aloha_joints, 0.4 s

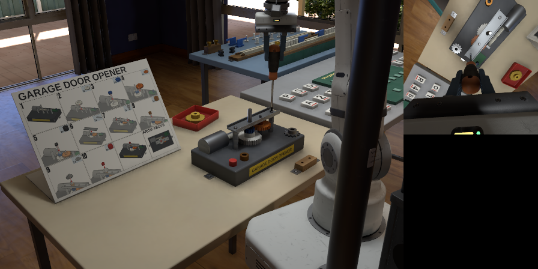R joints 15 7 102 0 71 18, 497 -116 290, 0 0 -100, 54 84 0, 31. Torso joints 398. Base. Camera -491 636 645, 80 -41 -44, -47 -88 -3
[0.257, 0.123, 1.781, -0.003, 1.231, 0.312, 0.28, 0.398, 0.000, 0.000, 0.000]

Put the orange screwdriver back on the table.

[0.125, -0.010, 1.903, 0.001, 1.238, 0.114, 0.20, 0.398, 0.000, 0.000, 0.000]
